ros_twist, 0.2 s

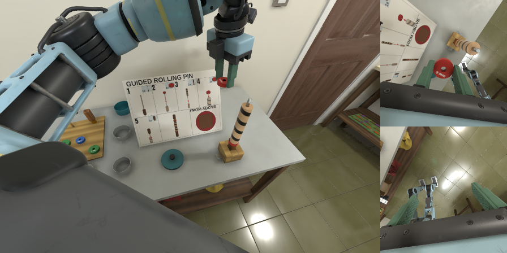R 355 -355 405, 0 0 -100, 0 -100 0, 110. L 566 103 354, 10 -7 -99, -55 -83 0, 38. Base. Head 25 48. Camera 176 33 572, 61 28 -74, 42 -91 0

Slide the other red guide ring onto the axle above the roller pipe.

right_twist: {linear: {x: 0.000, y: 0.000, z: 0.000}, angular: {x: 0.00, y: 0.00, z: 0.00}}
right_gripper: {position: 0.110}
left_twist: {linear: {x: 0.016, y: -0.244, z: 0.009}, angular: {x: -0.03, y: 0.01, z: -0.53}}
left_gripper: {position: 0.029}
cmd_vel: {linear: {x: 0.000, y: 0.000}, angular: {z: 0.00}}
head: {pan: 0.00, tilt: 0.00}
